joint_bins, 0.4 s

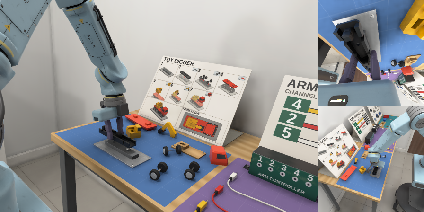R joints -41 45 -21 110 -5 39 102, 499 168 52, 0 -22 -97, 100 -2 0, 31. Torso joints 505. Camera 27 -362 372, 75 59 -30, 64 -77 7

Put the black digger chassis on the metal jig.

128 128 128 128 128 128 128 5 128
